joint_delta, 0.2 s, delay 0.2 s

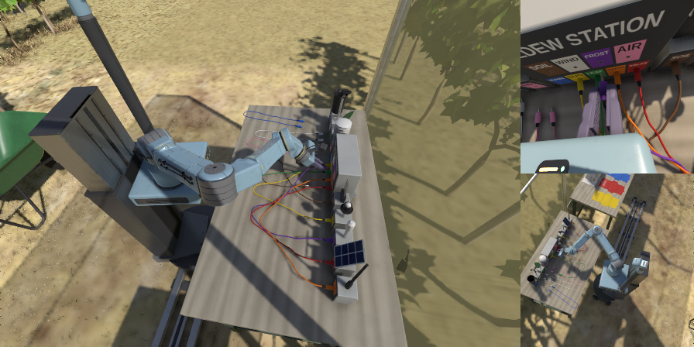R joints 48 74 78 110 68 -74 110, 691 -45 107, 77 -13 -63, -16 -99 1, 10. Torso joints 519. Camera 492 -643 812, -4 63 -77, 100 0 -6

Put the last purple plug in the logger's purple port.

R486501495461513516476490
